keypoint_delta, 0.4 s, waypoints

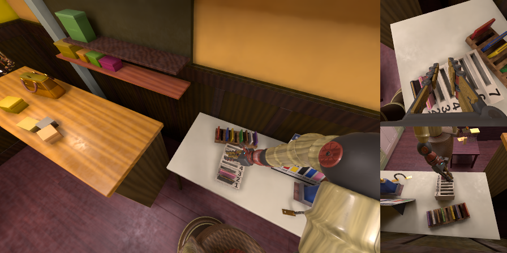R 242 813 357, -43 82 38, 68 1 73, 23. Camera 971, 0 81 59, 100 0 0

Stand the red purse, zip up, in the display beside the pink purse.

R466501586543502552565501519
